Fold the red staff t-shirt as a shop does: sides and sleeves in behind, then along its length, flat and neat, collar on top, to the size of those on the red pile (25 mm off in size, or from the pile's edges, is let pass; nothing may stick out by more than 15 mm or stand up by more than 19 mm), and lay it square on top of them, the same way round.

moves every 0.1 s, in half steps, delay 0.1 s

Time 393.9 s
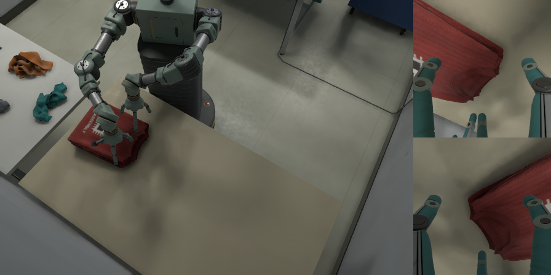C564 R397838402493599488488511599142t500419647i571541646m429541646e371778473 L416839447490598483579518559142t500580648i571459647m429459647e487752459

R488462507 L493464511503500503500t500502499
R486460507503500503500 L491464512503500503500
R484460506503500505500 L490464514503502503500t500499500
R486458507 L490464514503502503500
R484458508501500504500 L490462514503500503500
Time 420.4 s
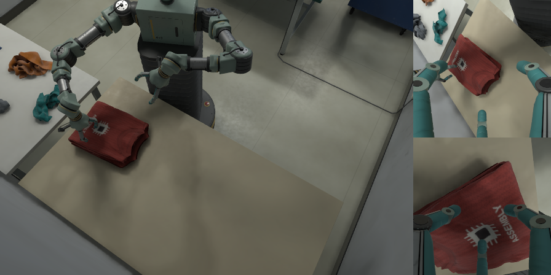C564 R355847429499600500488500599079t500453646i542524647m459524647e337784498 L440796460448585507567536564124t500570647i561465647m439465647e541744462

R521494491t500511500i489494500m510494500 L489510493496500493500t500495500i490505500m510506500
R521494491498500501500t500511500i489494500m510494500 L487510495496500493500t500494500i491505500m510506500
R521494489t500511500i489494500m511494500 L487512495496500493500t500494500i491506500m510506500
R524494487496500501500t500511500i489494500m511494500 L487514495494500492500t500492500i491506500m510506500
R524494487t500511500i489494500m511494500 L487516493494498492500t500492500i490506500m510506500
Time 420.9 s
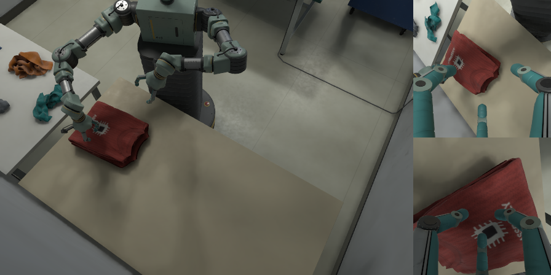C564 R359847426498600499488501599047t500467646i527515647m473515647e340784495 L437799459453588504570534563095t500560647i547472647m454474647e535742461

R526494488496500501500t500511500i495497500m505497500 L487518493494498490500t500491500i490506500m510506500
R526496488t500504501i495497500m505497500 L487520495494500490500t500492500i490506500m511506500
R526496488498500501500t500504500 L487520495494500490500t500492500i489506500m511506500
R526496488498500501500t500503498i493496497m507496497 L485520492494500490500t500489500i489506500m511506500
R526494488t500501499i499499499m501499499 L485522492494500490500t500488500i489506500m511506500
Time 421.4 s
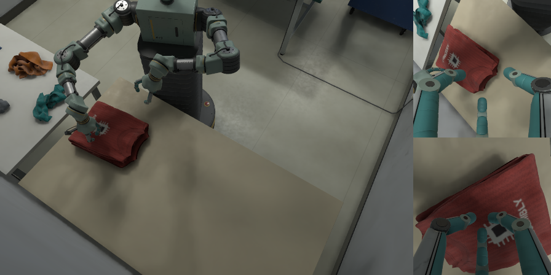C564 R364846423498600496489503599023t500480647i517510647m484510647e342784492 L434803457459591500572532562064t500547647i533481647m469482647e528741460

R528494488496500501500t500501500m499500500 L485526492494500490500t500488500i489507500m511506500
R528494488i502501501 L487526495494500490500t500487500i489506500m505503500
R528496488496500501500m499501501 L487528495494498490500t500487500i494503500m505503500
R528496486 L487528495492500490500t500487500i496502500m503502500
R528496486498500501500 L485530494492500490500t500498499i496503498m504502499
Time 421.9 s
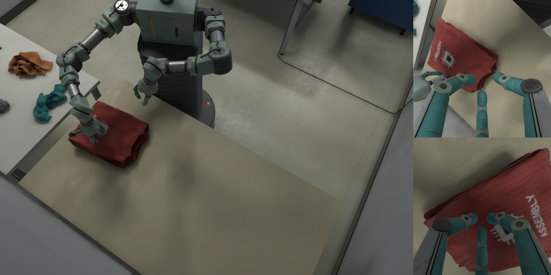C564 R369846420497600494489506599020t500482646i515509646m485509646e346784489 L430810455467594496574529561030t500528647i518490647m481489647e519741458

R528496486498500501500 L485530492492500490500t500494497i490506495m511506495
R528496486496500501500 L485532494494500490500t500498499i498501499m502501499
R528496488496500501500 L485532494494498490500t500492498i493504497m507504497
R530496489496500501500 L486534497494500490500t500489496i489506494m510506494
R530496489 L486534497492500490500t500486494i485509490m515509490
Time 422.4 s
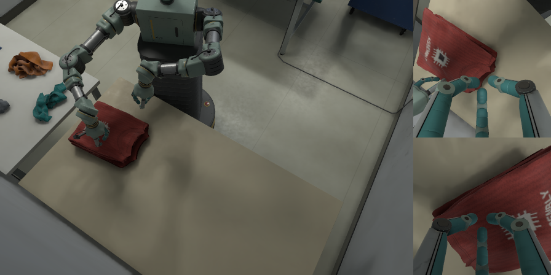C564 R375846416497600492488508599020t500482646i515509646m485509647e349784486 L427817452474596491576526560014t500519645i511494645m489493645e510743458

R528496486498500501500 L487534495492500490500t500504502i506497503m495497503
R528496486497500503500 L487534495492500490500t500507504i510493505m491493505
R530496489495500503500 L487534495494500490500t500507504
R528496488 L487534495494500490500t500502502
R527496490 L487534495494498490500
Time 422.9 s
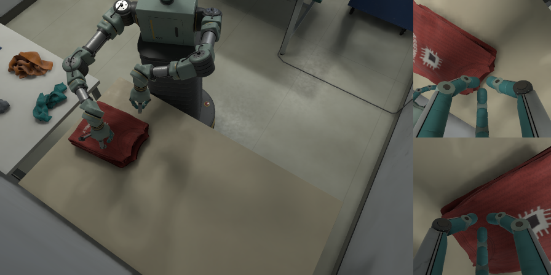C564 R381846413495599490488510599020t500482646i515509646m485509647e354785483 L423825451482597486578522558016t500517646i513493645m487492646e501745458

R528496488498500500500 L488536497494498490500
R525500490 L489536495494500490500
R525502490 L488534497494500490500
R527506490 L489532495
R525508490 L490534498497500497500
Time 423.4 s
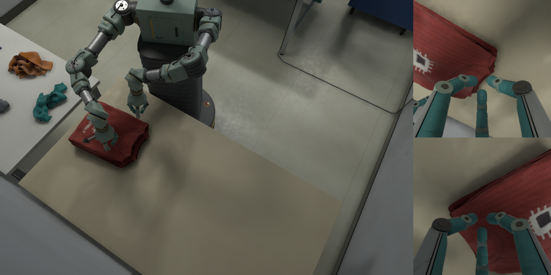C564 R387846409495599488488511599020t500482646i515509646m485509647e359785480 L420835449491598482579518558019t500518647i515491646m485491646e490750459

R525512490 L492536498
R523512491 L492536498498500500500
R524514494 L492538498
R524514494 L492538498
R522516495 L492538498
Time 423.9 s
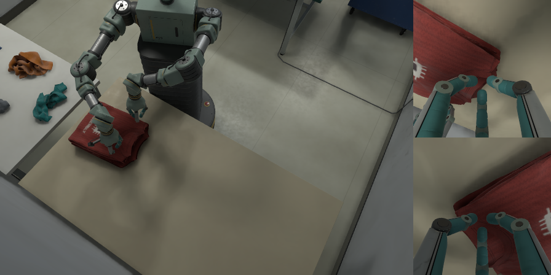C564 R391849407495599488488511599020t500482646i515509646m485509647e363787478 L418842448492598481580518558019t500518647i515491646m485491646e487755459

R522514493 L494536499
R520514495 L494534499
R520512495 L494532499
R517512496 L494532501
R515510496 L496528499
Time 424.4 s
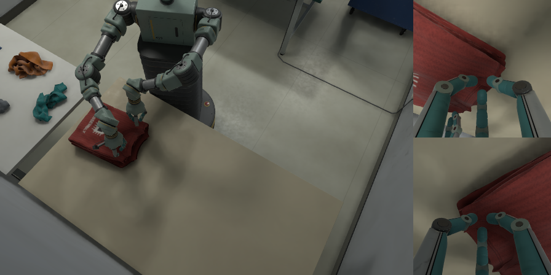C564 R396853405495599488488511599020t500482646i515509646m485509647e368789476 L416851447492598481579518558019t500518647i515491646m485491646e484763459

R511506498 L498518501
hold
hold
hold
hold
hold
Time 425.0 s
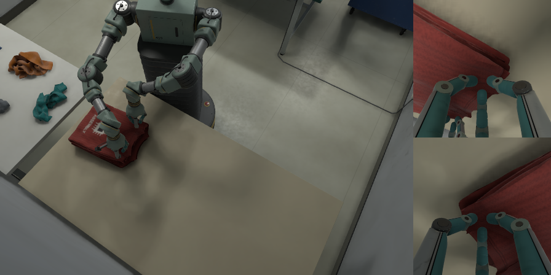C564 R397855404495599488488511599020t500482646i515509646m485509647e370790475 L415855447492598481579518558019t500518647i515491646m485491646e483766459

hold
L502496500
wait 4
R503502503 L503502503
R503506505500500502500 L503506503
R503510505 L503512503
R501510502 L501512502
R501510502 L501512502
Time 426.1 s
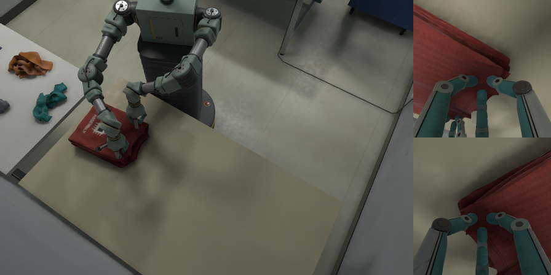C564 R397857404495599488488511599020t500482646i515509646m485509647e371791475 L415857447492598481579518558019t500518647i515491646m485491646e483767459

R501510502 L501510502
R501510502 L503510503
R501510502498500501500 L503510503
R503510503 L503510503
R503510505 L501510502
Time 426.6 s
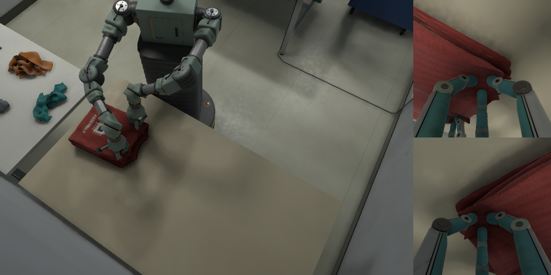C564 R397860404494599488488512599020t500482646i515509646m485509647e371793475 L415859447492598481579518558019t500518647i515491646m485491646e483769459

R501510502 L501510502
R503506503 L504506501
R506502499 L506502499
R508498500 L509498498
R509498498 L508498500i500500501
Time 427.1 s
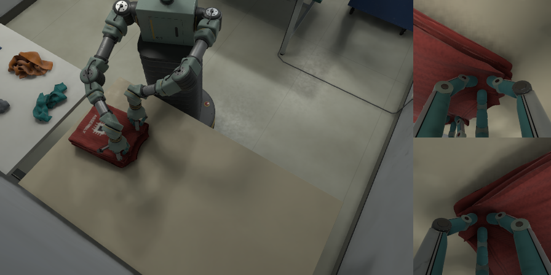C564 R397862404494599487488512599020t500482646i515509646m485509647e372794476 L415862447492598481579518558019t500518647i515491646m485491646e483771459

R508498500 L508498500
R508498500m499499500 L508498500
R508498500 L509498498t500501500
R509498498i500501501 L509498498
Rt500500501m498500501 L509498498
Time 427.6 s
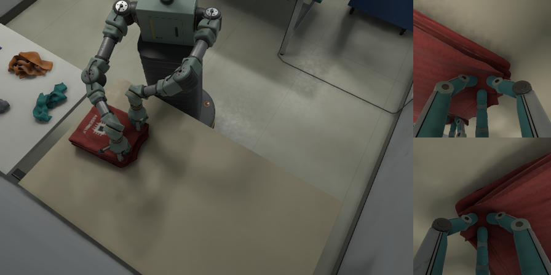C564 R399862403494599487488512599019t500482646i515509646m485509646e374794475 L417862446492598481579518558019t500518646i516491647m485491646e484771458

R509498498i500501501 L508498500
R508498500 L508498500
R509498498 L508498500t500501501
R508498500t500499500i500499499 L508498500
R508498500i499499499m498500501 L508498500i500500499
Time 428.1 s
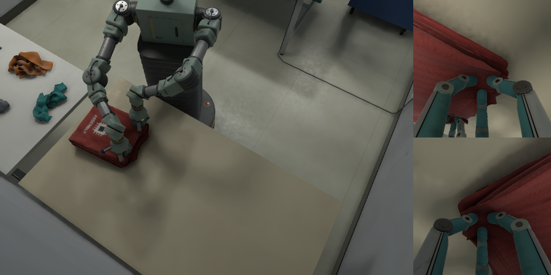C564 R400862402494599487488512599020t500483647i516510648m485509647e376794474 L418862446492598481579518558019t500518647i516491647m485491646e485771458

R508498500 L508498500
R506498499t500499500 L508498500
hold
L504498501
Rm497500500
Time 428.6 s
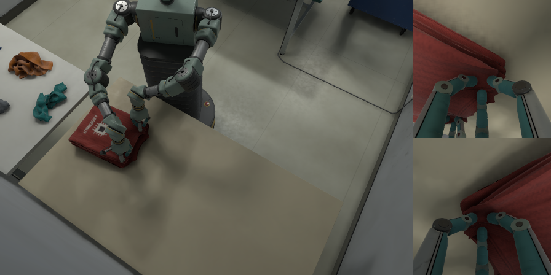C564 R401862402494599487488512599020t500482647i516509647m485509647e377794474 L419862445492598481579518558019t500518647i516491646m485491646e486771458

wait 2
Lt500500499
Ri499499499
Rm498500501 Li500501501
hold
Lt500499500i498502499m502501499
Lt500495498i493504496m506504497
Rm499500501 Lm507504497
Ri500500501 Lt500497499i496502498m504503498
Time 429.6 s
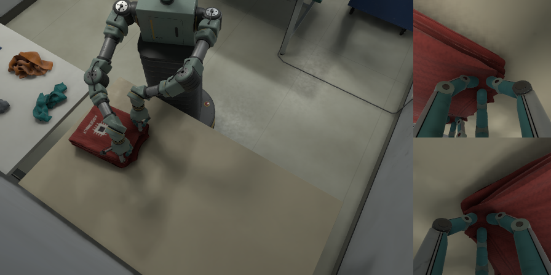C564 R401862402494599487488512599020t500482647i515509646m484509647e377794474 L419862445492598481579518558012t500515645i512493645m488493645e486771458

Lm501501500
Rt500501500 Lt500501501i502499501m498499501
Li502498502m498499502
Lt500502501i503498502m497498502
R503498503t500499500m499500500 L502500500
R504500501t500499500 L502504500
R504500501500500498500 L504506501t500501501
R504500501m500501500 L504504501i502499501
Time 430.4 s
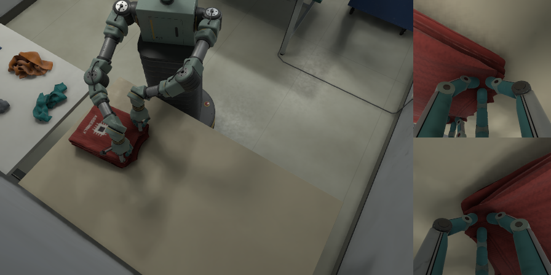C564 R401862402494599487488512599020t500482647i515509647m484509647e377794474 L419862445492598481579518558012t500515645i512493645m488493646e486771458

R506498501 L506502501
L506500499
R506498499i500500499
R506498499m499500501 L506498499
R508498500 L506498499
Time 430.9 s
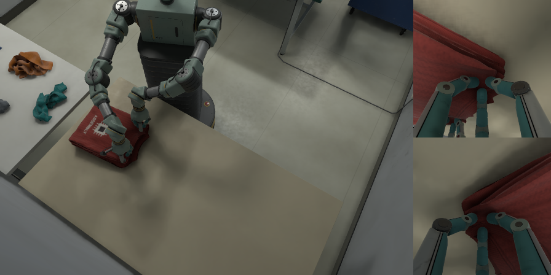C564 R402863401495599488488512599020t500482647i516509647m485510646e378794474 L420863445492598481579518558013t500515646i513493646m488493646e487772458

L508500500
R506498501m498499501
L506500499
R506498499 L506498499m499500501
R506498499 L506498499
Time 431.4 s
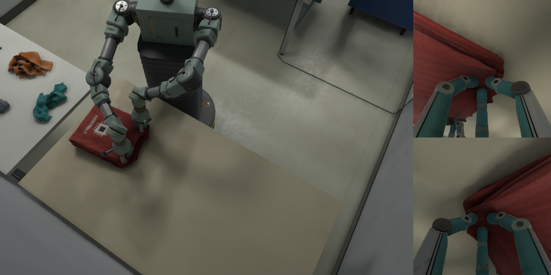C564 R403863401495599487488512599020t500482647i516509646m485509647e379794473 L420863444492598481579518558013t500515646i513492646m488493646e487772457

Rm498500500 L506498499
R506498501i500499501 L506498499
R506498501 L506500499
R506498501 L506500501
R506498501
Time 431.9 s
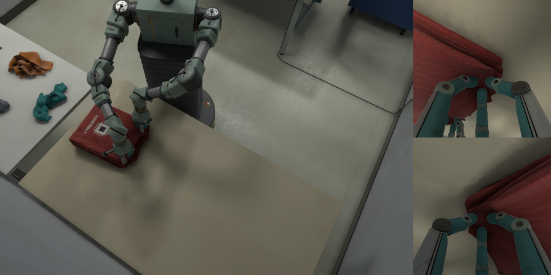C564 R403863400495599487488512599020t500482647i516509647m485509646e380794473 L421863444492598481579518558014t500515646i514492646m487493646e488772457

Ri499500500 L504498501
hold
hold
hold
Rm498501501
hold
Ri499499499
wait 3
Ri501500500
hold
hold
Ri501501501
hold
Rm498500501
hold
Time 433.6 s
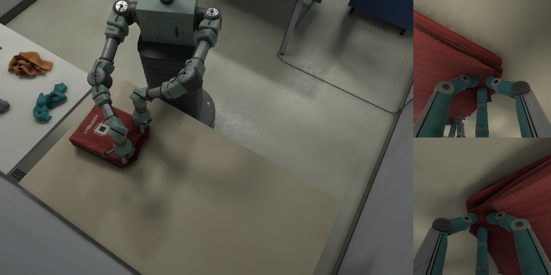C564 R404863400495599487488512599020t500482647i516509647m484508646e381794473 L422863444492598481579518558014t500515646i514492646m487493646e488772457

hold
Rm498499500
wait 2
R501488502 L503490503
R501478504e501484496 L503478503
R501466504 L504468501
R503464505 L502464500
R503462503m501501500 L501464502
R501462502 L501462502t500502500i502499500m497498500
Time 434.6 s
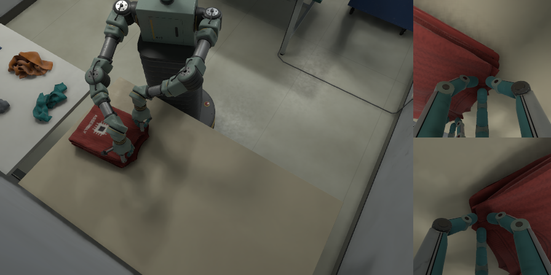C564 R404858400495599487488512599021t500482647i516509647m483508647e379791472 L422859444492598481579518558015t500516646i514492646m487493647e489769457

R501462504 L501462502
R501462504 L501464502
R501462504 L501464502
R503462503t500498500i501501500m499501500 L501464502t500502500i502499500m498499500
R501466502t500490500i509505500m492505500 L501468502t500511500i509495500m491495500
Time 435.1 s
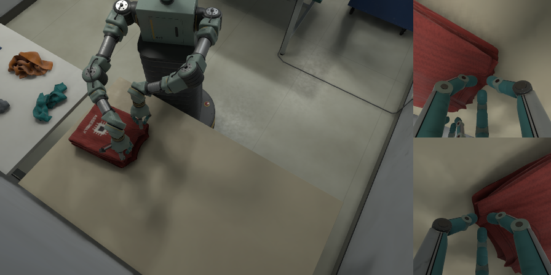C564 R404851400495599487488512599021t500482647i516509647m484509647e377787472 L422851444492598481579518558020t500518646i516491646m484491647e490763457

R501472502t500482500i516509500m484509500 L501472502t500519500i516491500m484491500
R499476504t500476500i521512500m479512500 L501478504502500500500t500524500i521488500m479488500
R497476505t500474500i524513500m476514500 L499476504t500526500i524486500m476486500
R495472505500500502500t500474500i524514500m476514500 L497476505t500526500i525486500m475486500
R494470507501500502500t500476500i525514500m475514500 L496474507501500502500t500525500i525486500m475486500
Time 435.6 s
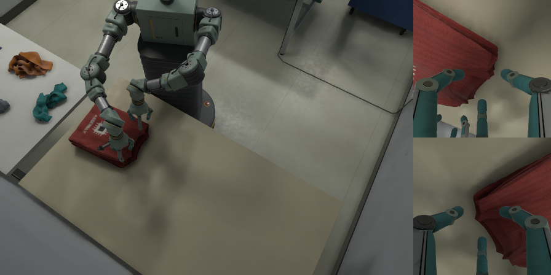C564 R403845400495599487488512599077t500452647i540523647m460523647e376784472 L421846444492598482579518558077t500548647i540477647m460477647e491759457

R492468506t500473499i524514499m475514499 L495472511t500527500i524486500m476486500
R490468506501500502500t500480500i520512499m480511499 L495470511501500502500t500521500i518490500m481489499
R488466505501500502500t500489500i512507499m488507499 L493468511501500502500t500511500i512493499
R488464507t500495500 L491468510503500503500t500506499
R488462507501500502500t500495499 L491466510
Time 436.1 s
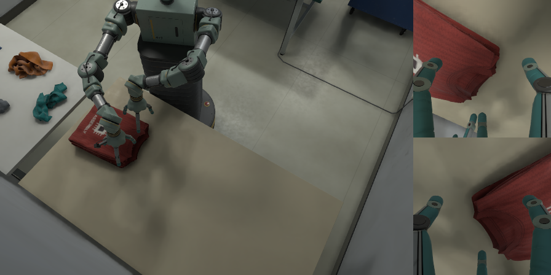C564 R401839401493599488488511599142t500421647i571541647m429541646e375781472 L420840446490598483579518558142t500580647i570460647m430460646e491755458

R486462507501500504500t500497499 L491466512503500503500t500502499
R486462507503500505500t500499500 L488464514503500503500
R482460508503500505500 L488464516503500503500t500499500
R483460510 L488462516503500503500
R481458510501500504500 L488460516503500503500
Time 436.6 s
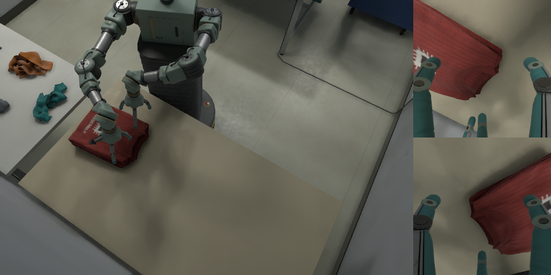C564 R397831402490599490488509599142t500418647i571541647m429541646e373776472 L417833448488598485579518559142t500582646i571459646m429459646e490751459

R481456510501500504500 L488460516505500503500
R480456507503500505500 L488460516
R480456507503500505500 L488460516505500503500
R480456507503500505500 L486458517503502505500
R479456509503500505500 L486458517505502505500
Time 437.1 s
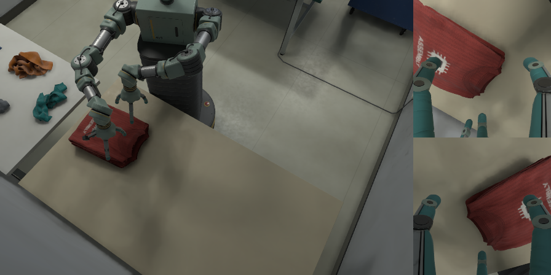C564 R392822403487599492487507599142t500418647i571541647m429541646e371770473 L413824451486598489578518559142t500582646i571459646m429459646e489746460

R479454509503500505500 L486458517
R479454511503500505500 L486458517505500503500
R479454509503500505500 L486460517
R479456509503500505500 L486458517505500503500
R481456510503500505500 L486458517503500503500
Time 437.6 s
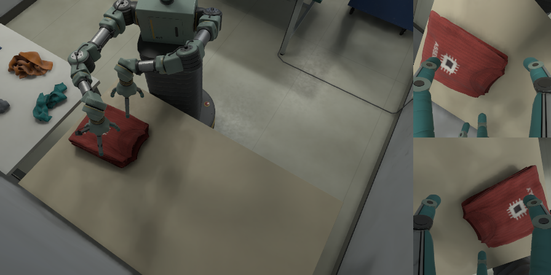C564 R386813405484599494487504599142t500418647i571541647m429541646e369764473 L409816455483598492578518559142t500582646i571459646m429459646e488742462

R481456510 L488458518505500505500
R481456510501500504500 L488460518
R479456509501500504500 L488460516505500505500
R481456510503500505500 L488460516
R480456507503502505500 L488462516505500503500
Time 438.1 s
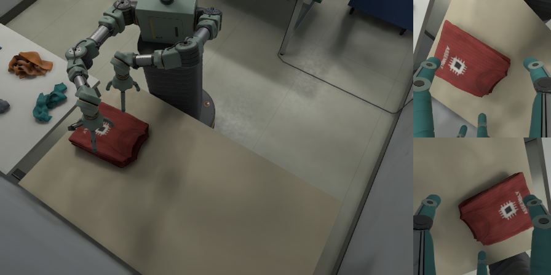C564 R382804406481598495487502599142t500418647i571541647m429541646e369759474 L406807458480598495578519560142t500582646i571459646m429459646e487738463

R484458508503500505500 L488462516503500503500
R484460508 L488462514503500503500
R486460509501500504500 L488462514503500503500
R486462509 L490466514503500503500
R487462509503500505500 L491468512
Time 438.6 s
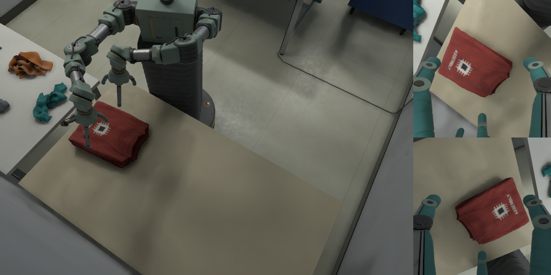C564 R377795407478598497487500599142t500418647i571541647m429541646e369753475 L403799461478598498577518561142t500582646i571459646m429459646e486734465

R488464507 L493466511501502502500
R490464508 L493466511501502502500
R490466506501500502500 L495470511503500503500
R492470508 L496472509
R494472507 L496474507
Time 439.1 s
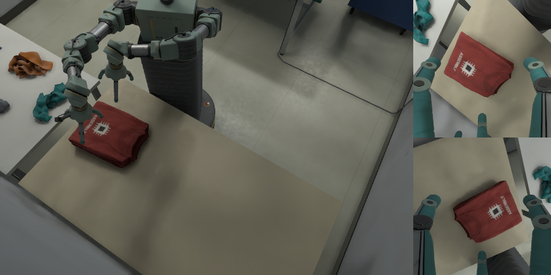C564 R374788408476597499487498599142t500418647i571541647m429541646e371749475 L400793463477597500577518561142t500582646i571459646m429459646e485731467

R496472507500500502500 L496474507501500502500
R499474506 L499476506
R499476506 L501478504
R501482504 L503484503
R503488505 L503490503
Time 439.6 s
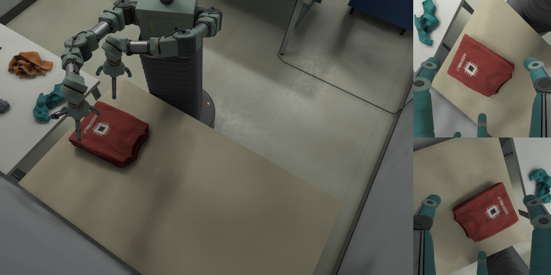C564 R372783408475597499487498599142t500418647i571541647m429541646e372746475 L399788464476597501577519561142t500582646i571459646m429459646e484729468

hold
hold
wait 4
R504498507
hold
hold
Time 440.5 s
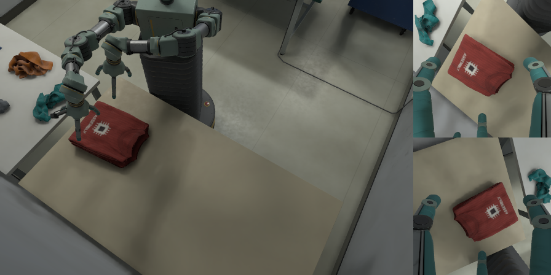C564 R372782408475597499487498599142t500418647i571541647m429541646e373745476 L399787464476597501577519561142t500582646i571459646m429459646e484729469

hold
hold
hold
hold
hold
